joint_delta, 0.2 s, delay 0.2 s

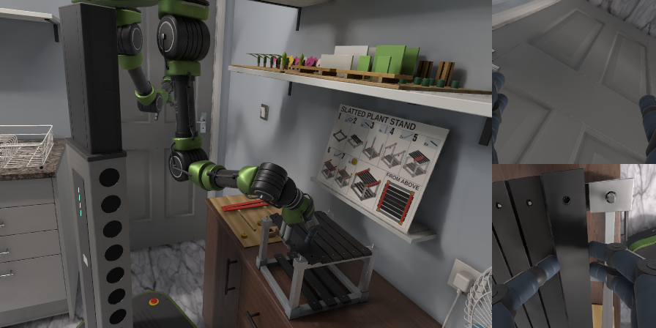R joints 88 1 105 50 -82 119, 212 -641 997, 25 -6 -97, -89 37 -25, 25, tips 0 -21 144, 12 20 146, -12 20 147. L joints 41 37 76 -30 -114 -46, 532 685 1111, 33 34 -88, -94 6 -33, 126, tips 0 75 145, 12 -74 147, -12 -74 147. Torso joints 771. Base. Camera -440 -1066 1471, 66 68 -32, 73 -67 8

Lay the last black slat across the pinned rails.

R500500497500502498502t500498500i500502500m500502500 B500500500
